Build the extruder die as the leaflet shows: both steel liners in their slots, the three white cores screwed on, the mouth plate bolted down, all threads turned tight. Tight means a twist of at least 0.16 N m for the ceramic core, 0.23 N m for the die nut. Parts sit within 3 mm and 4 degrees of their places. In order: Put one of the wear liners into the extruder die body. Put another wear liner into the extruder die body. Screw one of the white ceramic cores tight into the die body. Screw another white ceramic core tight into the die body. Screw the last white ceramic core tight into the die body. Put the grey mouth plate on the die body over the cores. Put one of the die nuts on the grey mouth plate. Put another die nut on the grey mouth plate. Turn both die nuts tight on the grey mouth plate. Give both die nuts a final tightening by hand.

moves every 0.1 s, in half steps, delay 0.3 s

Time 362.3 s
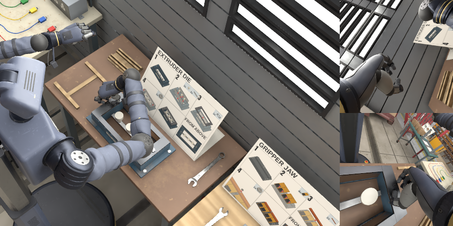C560 R456939508500600500400500502014t517527606i517567608m506544575r490540566l479539560e497892432 L437891563561557555427567511016t517475607i517431608m506457574r490460566l479461560e315884519

Ri501495500
Rt501502498i501496497m500500499r500500499l500500499
Rt501511494i502489493m500500497r500500497l500500497
Rt502518490i503483488l501500497
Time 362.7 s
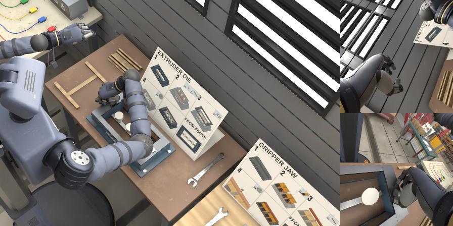C560 R456940508500600500400500502007t517531606i518561608m506544575r490540566l479539560e497893432 L437891563561557555427567511016t517475607i517431608m506457574r490460566l479461560e315884519

Rm500500497r500500497
Rt502520489i504480487m500500497r500500497l501501498
Rm500500497l500500498
Rm500500497r499500497l500500498
Ri504479487m500500497r499500497l500500498
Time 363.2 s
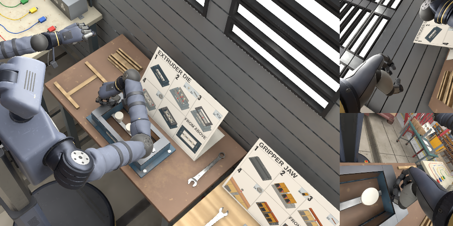C560 R456940508500600500400500503005t518532606i519560607m506544572r491540563l479539557e497893432 L437891563561557555427567511016t517475607i517431608m506457574r490460566l479461560e315884519

hold
Rm500500497r500501497l500501498
hold
Rm500500497l500501498
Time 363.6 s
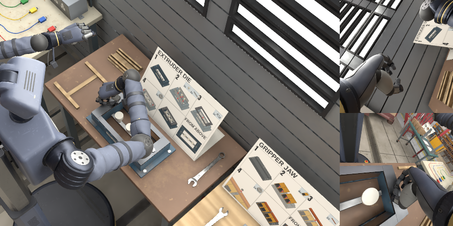C560 R456940508500600500400500502004t517533606i518560608m506544568r490540560l479540554e497893432 L437891563561557555427567511016t517475607i517431608m506457574r490460566l479461560e315884519

R501504499500510500500
R501504499500518500500m500501498r500501499l500501499
R503504497501522501500
R503504500501524501500
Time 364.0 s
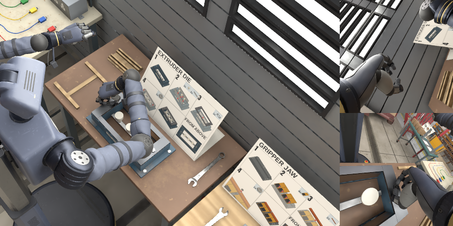C560 R456940508500600500400500502004t518533606i519560608m506544565r490541557l478541552e497892432 L437891563561557555427567511016t517475607i517431608m506457574r490460566l479461560e315884519

R503504500500524500500t504520488r500502499
R503504500500524500500
R501502499500500500500 L504502499
hold
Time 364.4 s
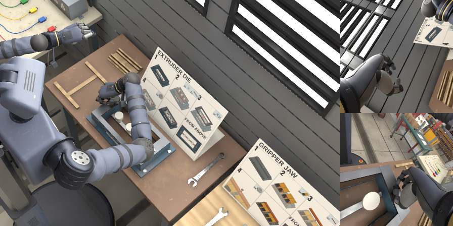C560 R456940508500600500402500517005t516533606i519560608m506545563r490542556l478542551e498895428 L437891563561557555427567511016t517475607i517431608m506457574r490460566l479461560e315884519

hold
hold
hold
hold
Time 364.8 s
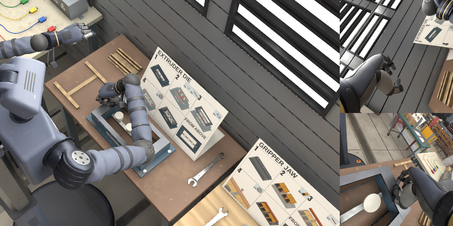C560 R456940508500600500402500521005t515533607i519560609m506545563r490543556l478542551e498895427 L437891563561557555427567511016t517475607i517431608m506457574r490460566l479461560e315884519

R501504501500508500500
R503504503501514499500
R503506503501518499500
R503506503500518500500
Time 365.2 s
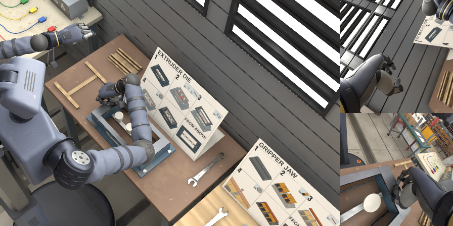C560 R456940508500600500402500521005t515533607i519560609m506545563r490543556l478542551e498895427 L437891563561557555427567511016t517475607i517431608m506457574r490460566l479461560e315884519

R503506503500512500500t507520487
hold
hold
R501502499500500500500
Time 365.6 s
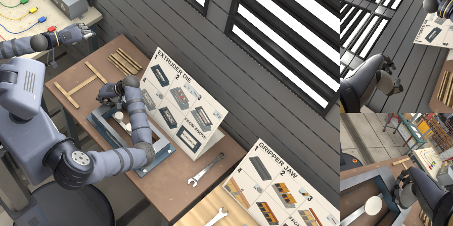C560 R456940508500600500405500531005t514533607i519560609m506545563r490543556l478542551e499896425 L437891562561557555427567511016t517475607i517431608m506457574r490460566l479461560e315884519

hold
hold
hold
R500502497500500500500t509521487i504479485
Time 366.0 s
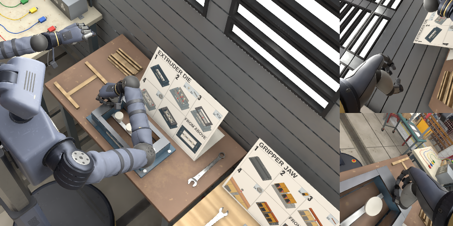C560 R456940508500600500405500531005t514533607i519560609m506545563r490543556l478542551e499896424 L437891563561557555427567511016t517475607i517431608m506457574r490460566l479461560e315884519

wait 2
L504502499
Rt509521488i504480487
Rt505510495i502490495
Rt500499500i500500501
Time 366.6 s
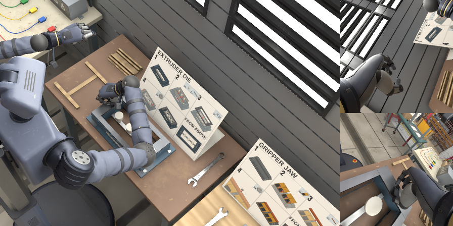C560 R456940507500600500405500530005t514533607i518560609m506545563r490543556l478542551e499896424 L437891563561557555427567511016t517475607i517431608m506457574r490460566l479461560e315884519

Rt499498500i499502500
Rt500497500i499504500
Rt500496500i499505499
Rt501492499i499508499m500499503r500498502l500499502
Rt502495500i499506499m500499507r500499504
Rt503498499i500503499m500498507r500498507l501498505
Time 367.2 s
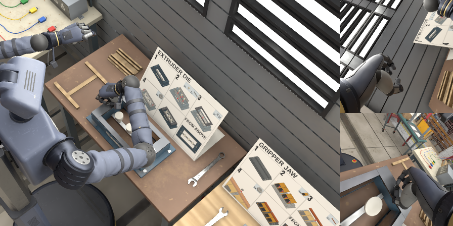C560 R456939507500600500405500531009t514530607i518563609m506545563r490543556l478542551e499896424 L437891563561557555427567511016t517475607i517431608m506457574r490460566l479461560e315884519

Rt502501500m500500506l501499503
Rm500500505r500499503
Rt501501500r500500502l501499503
Rt501500500r500500502
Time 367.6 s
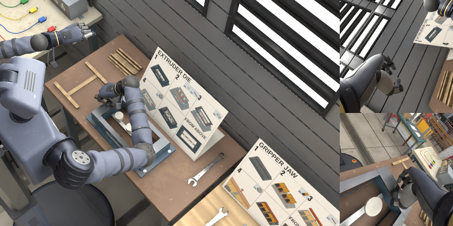C560 R456940507500600500405500531016t516525606i517569608m506543570r490541561l478540555e499896424 L437891563561557555427567511016t517475607i517431608m506457574r490460566l479461560e315884519

hold
Rr500500502l500500502
R503500497
R506490497500502500500r500499501
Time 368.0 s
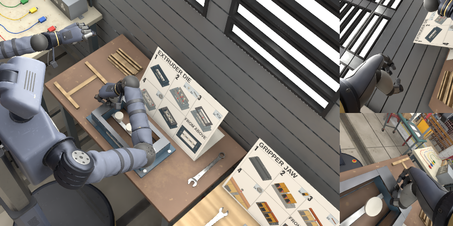C560 R456940507500600500405500531016t517525606i517569608m506543574r490541564l479539558e499896424 L437891563561557555427567511016t517475607i517431608m506457574r490460566l479461560e315884519

R511474497501504501500
R525466486503514497500
R541470470506526492500
R557476455510540484500
R567480445511550480500
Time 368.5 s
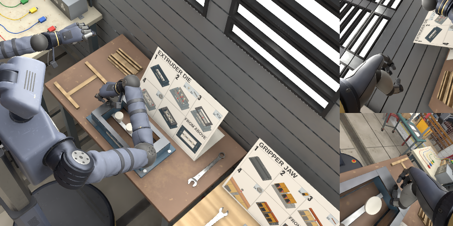C560 R457937507500600500405500532016t517525606i517569608m506543574r490540566l479539560e500895424 L437891563561557555427567511016t517475607i517431608m506457574r490460566l479461560e315884519

R574478441513554479500
R579478438513556479500
R581480436511556477500
R581480436511556477500
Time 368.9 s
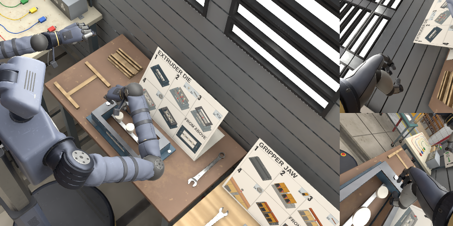C560 R471930498514599505422508562016t517525606i517569608m506543574r490540566l479539560e510894403 L437891563561557555427567511016t517475607i517431608m506457574r490460566l479461560e315884519

R583480436513556476500
R583480436513558476500
R583480436516556479500
R583482436521552479500
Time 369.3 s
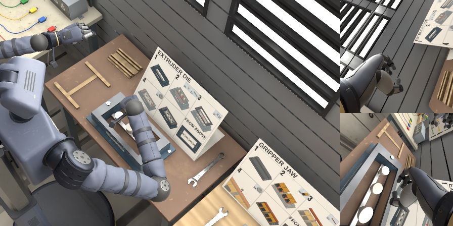C560 R487925486531595505451511587016t517525606i517569608m506543574r490540566l479539560e513892387 L437891563561557555427567511016t517475607i517431608m506457574r490460566l479461560e315884519

R583484436528548477500
R585482435533546476500
R588482435535546476500
R589482436535544476500
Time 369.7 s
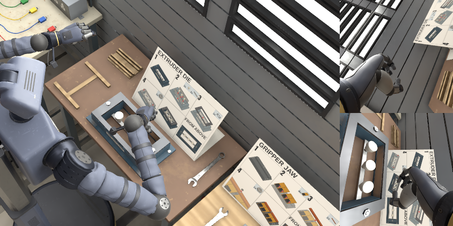C560 R505919472547588501492503600016t517525606i517569608m506543574r490540566l479539560e512890370 L437891563561557555427567511016t517475607i517431608m506457574r490460566l479461560e315884519

R586484436537544475500
R582484435537544475500e475510472
R581484434538546476500e477516483
R583484434538546476500
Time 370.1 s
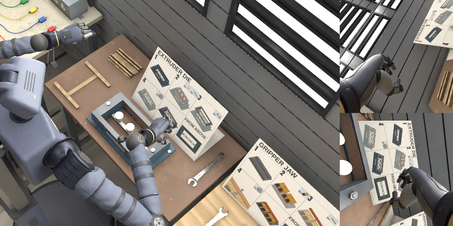C560 R524914459562578504524476594016t517525606i517569608m506543574r490540566l479539560e507887352 L437891563561557555427567511016t517475607i517431608m506457574r490460566l479461560e315884519

R576486441534540477500
R565488452527534482500
R542494469517522489500
R517502486506510494500
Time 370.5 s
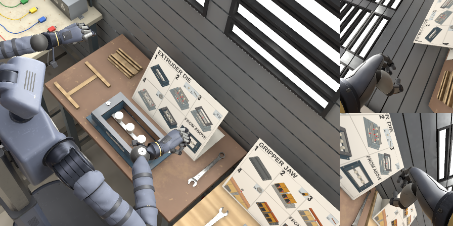C560 R542909445576565501545446571016t517525606i517569608m506543574r490540566l479539560e502885343 L437891563561557555427567511016t517475607i517431608m506457574r490460566l479461560e315884519

hold
R503504497
hold
R503504497
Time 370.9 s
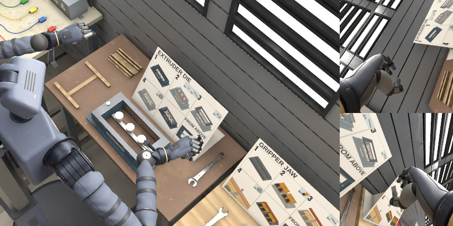C560 R551906438582558497550433555016t517525606i517569608m506543574r490540566l479539560e500888342 L437891563561557555427567511016t517475607i517431608m506457574r490460566l479461560e315884519

hold
hold
hold
hold
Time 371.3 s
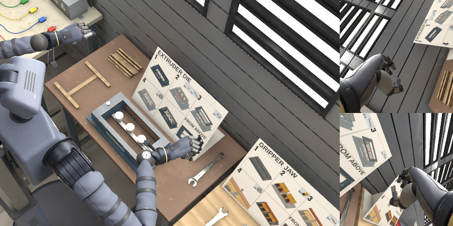C560 R551906438582557496550433555016t517525606i517569608m506543574r490540566l479539560e500888342 L437891563561557555427567511016t517475607i517431608m506457574r490460566l479461560e315884519

hold
hold
hold
hold
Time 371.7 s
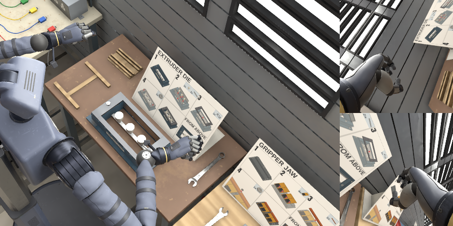C560 R551906438582557496550433555016t517525606i517569608m506543574r490540566l479539560e500888342 L437891563561557555427567511016t517475607i517431608m506457574r490460566l479461560e315884519

done
